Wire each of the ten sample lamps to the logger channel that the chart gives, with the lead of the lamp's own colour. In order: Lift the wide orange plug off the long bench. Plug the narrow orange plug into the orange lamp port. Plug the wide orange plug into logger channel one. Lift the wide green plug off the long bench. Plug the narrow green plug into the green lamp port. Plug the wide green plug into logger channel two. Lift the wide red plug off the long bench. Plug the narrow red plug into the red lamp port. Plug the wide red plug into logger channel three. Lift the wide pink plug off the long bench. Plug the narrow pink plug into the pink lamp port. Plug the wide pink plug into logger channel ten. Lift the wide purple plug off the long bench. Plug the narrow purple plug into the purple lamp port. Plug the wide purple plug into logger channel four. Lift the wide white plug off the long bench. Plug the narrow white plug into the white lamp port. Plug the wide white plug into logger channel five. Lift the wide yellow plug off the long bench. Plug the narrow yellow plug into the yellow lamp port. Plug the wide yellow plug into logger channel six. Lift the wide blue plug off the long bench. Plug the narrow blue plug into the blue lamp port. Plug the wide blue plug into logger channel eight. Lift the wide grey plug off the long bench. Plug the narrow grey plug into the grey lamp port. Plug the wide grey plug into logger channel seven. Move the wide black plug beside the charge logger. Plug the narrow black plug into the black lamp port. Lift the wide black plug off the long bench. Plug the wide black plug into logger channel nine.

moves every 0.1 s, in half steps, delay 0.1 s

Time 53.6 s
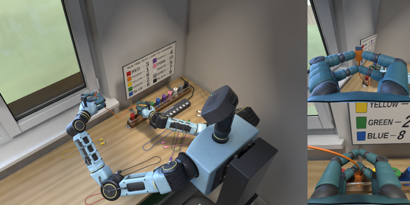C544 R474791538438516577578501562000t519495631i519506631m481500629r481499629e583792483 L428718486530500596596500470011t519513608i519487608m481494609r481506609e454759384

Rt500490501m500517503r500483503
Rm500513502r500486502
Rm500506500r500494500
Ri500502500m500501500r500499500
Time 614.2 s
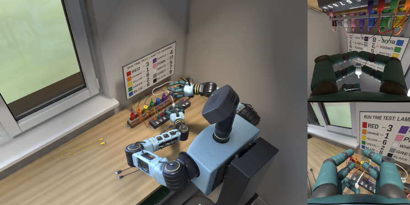C544 R523746525410526534535500594024t519480631i519520631m481519631r481480631e633779503 L527781524483510598402505482000t519506608i519493608m481486609r481514609e475763426

hold
hold
hold
hold
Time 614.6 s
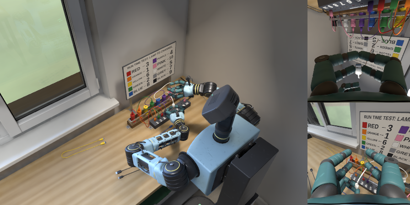C544 R523746525410526534535500594030t519477631i519523631m481524631r481476631e633779503 L527781524483510598402505482000t519506608i519493608m481486609r481514609e475763426

R498498496
R497498495
hold
hold
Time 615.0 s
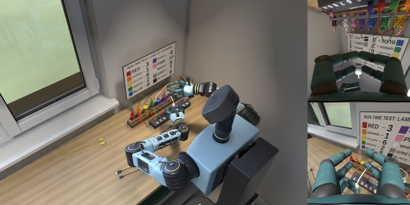C544 R523746525410526534535500594030t519477631i519523631m481524631r481476631e633779503 L527781524483510598402505482000t519506608i519493608m481486609r481514609e475763426

hold
hold
hold
hold
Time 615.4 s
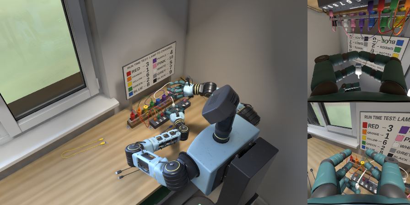C544 R523746524410526534535500594030t519477631i519523631m481524631r481476631e632779503 L527781524483510598402505482000t519506608i519493608m481486609r481514609e475763426

hold
hold
R509500500500492500500
R519498508500484500500
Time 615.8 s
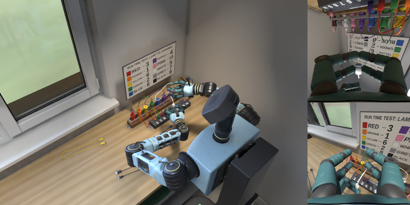C544 R523746524410526534535500594030t519477631i519523631m481524631r481476631e632779503 L527781524483510598402505482000t519506608i519493608m481486609r481514609e475763426

R540496519500470500500
R558492530500458500500
R573488536501446502500
R580486538499440503500 L500498496498498501500
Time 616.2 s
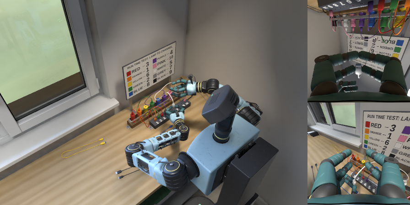C544 R528746527406526522523500597031t519476631i519523631m481523631r481476631e641774502 L527781524483510598402505482000t519506608i519493608m481486609r481514609e475763426

R577488519500434504500 L498498492492498502500
R571494491501430506500 L497496488480496505500
R558504450499426507500 L495492480462496509500
R547512422499426507500 L493488472442498512500
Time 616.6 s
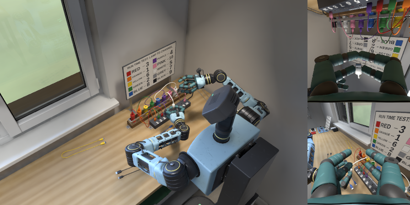C544 R540745530404526490490501600031t519476631i519524631m481523631r481476631e647771501 L527782523482514597402504481000t519506608i519493608m481486609r481514609e474763427

R534514418500436504500 L494484463428506512500
R523512432499452503500 L494482459420518509500
R512508455500470500500 L496480458421532502500
R506504475500484500500 L496478458427546495500m500502499r500498499
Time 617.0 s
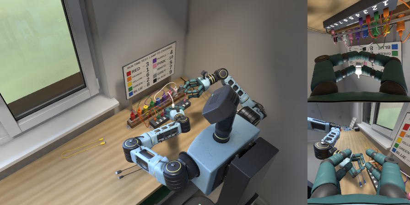C544 R546747519412522458457500590031t519476631i519524631m481523631r481476631e644775500 L526781519481544588402491484000t519506608i519493608m481486608r481513609e472754428

L495478462436558486500
R499500494 L494476465447568476500t500498501i500503501m500503501r500496501
R494502492 L496476469463574469500m500503502
R486506489 L495478471479578461500m500504501r500496501
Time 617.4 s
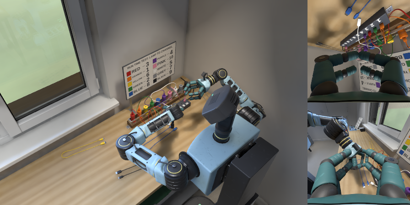C544 R547747516415522452451500587031t519476631i519524631m481523631r481476631e643775500 L525779512505573568401493514000t519506609i519493609m481488608r481511608e465745424

R475510481 L495480476496578455500m500504501r500496501
R464516475 L495482480512576450500t500498499m500505500r500496500
R455518470 L496484482526570448500i500502498m500501500r500499500
R450520468 L498484486541562445500t500497498i500505497m500502498r500498498
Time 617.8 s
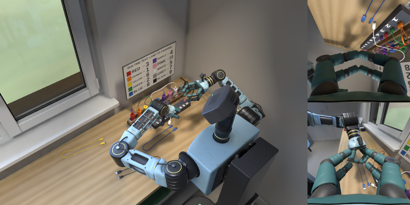C544 R544749514415522452451500587031t519476631i519524631m481523631r481476631e642776500 L526776508545573551417515553000t519506610i519493611m481492609r481507609e460748416

R450520468 L500488487554552446500
R452520469 L499488489563542446500t500497498
R461516474 L499490489568530448500i500504497
R473512480 L500490491569520450500t500498498
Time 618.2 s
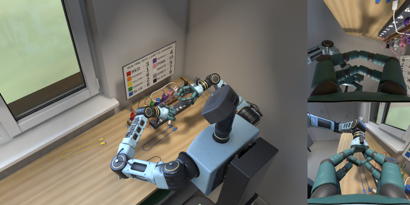C544 R536752510415522452451500587031t519476631i519524631m481523631r481476631e639778501 L527773506578544544444519580000t519506610i519494610m481493608r481506609e462763409

R484506485 L501492493558510459500i500503497
L502494495545504470500e544562486
L501498497529500482500
Lt500499498
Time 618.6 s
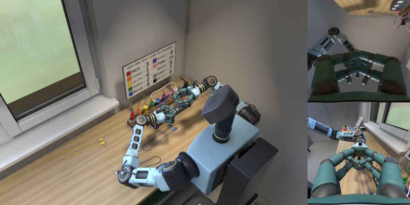C544 R532754507415522452451500587031t519476631i519524631m481523631r481476631e637779501 L527771505589510545454504589000t519506610i519494610m481493608r481506608e470778404

hold
Li500502498
Li500502498
Lt500499499
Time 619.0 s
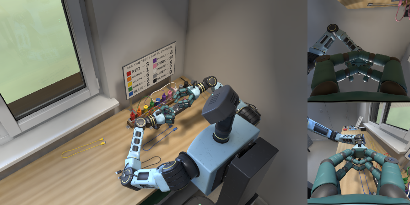C544 R532754507415522452451500587031t519476631i519524631m481523631r481476631e637779501 L527771505589503546454500589000t519506609i519494609m481493608r481506608e472780404

R502500499t500505500i500495500m500495500r500505500
R506504508502508495500
R511508519502516490500t500505500i500495500m500495500r500505500
R521518541505534482500t500504500i500495500m500495500r500505500
R530528559507548472500t500503499i500495499m500495499r500504499 Li500501498
